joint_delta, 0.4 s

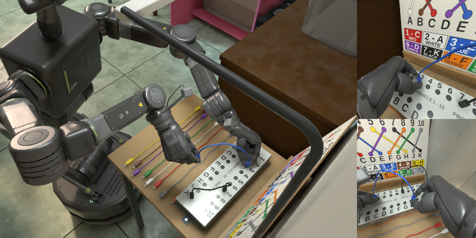R joints 123 30 -110 109 59 -85 149, 591 -122 169, 44 28 -85, 54 -84 0, 0, tips 16 37 124, 16 59 126, 7 45 63, -10 43 56, -22 41 51. L joints 94 10 -91 60 49 -53 101, 738 -17 70, 22 -47 -85, -90 -43 0, 3, tips 15 -35 125, 15 -61 126, 7 -45 62, -10 -43 56, -22 -42 51. Torso joints 176. Base. Camera 714 -543 900, -24 57 -79, 92 39 0

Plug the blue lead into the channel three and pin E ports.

R500500500500500500500499t501510497i501491497r500500499l501499501 L522518491534518489505508t500506500i500496499m500501505r500502504l501502503 B500500500
